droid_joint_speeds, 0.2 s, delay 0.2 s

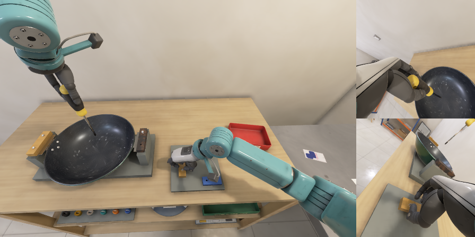R joints 39 29 -56 110 50 -66 -11, 398 -31 39, 0 0 -100, 33 94 0, 7, tips 18 31 107, 18 63 108, 6 43 74. L joints 143 41 -125 115 86 -91 114, 479 270 334, 0 0 -100, -63 -77 0, 23, tips 15 -26 124, 23 -64 126, 6 -63 126. Torso joints 319. Base. Head -3 46. Camera 145 -4 576, 70 -4 -72, -5 -100 0

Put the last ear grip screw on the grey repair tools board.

[0.48, -0.27, 0.13, 0.02, 0.23, -0.49, 0.27, 0.93, 0.000, 0.000, 0.000, 0.000, 0.000, 0.000, 0.000, 0.000, 0.000, 0.00, 0.00, 0.00, 0.00, 0.00, 0.00, 0.00, 0.92, 0.000, 0.000, 0.000, 0.000, 0.000, 0.000, 0.000, 0.000, 0.000, 0.000, 0.000, 0.000, 0.00, 0.00, 0.00]
